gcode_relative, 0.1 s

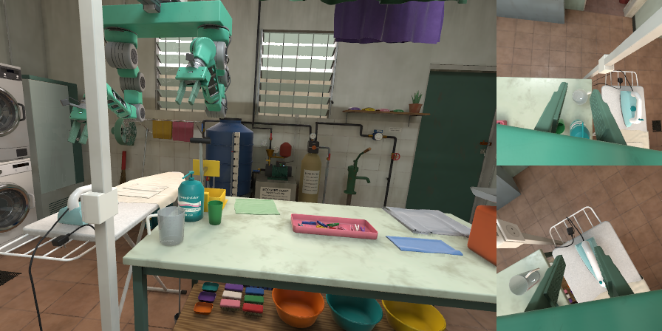R 335 -186 371, 40 -7 -91, -15 -99 0, 52. L 322 254 535, 52 -5 -85, -10 -99 0, 40. Base. Camera 1109 645 488, -96 -19 -18, -20 98 5

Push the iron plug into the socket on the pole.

M100 (base) 21.2 2.9 0.1
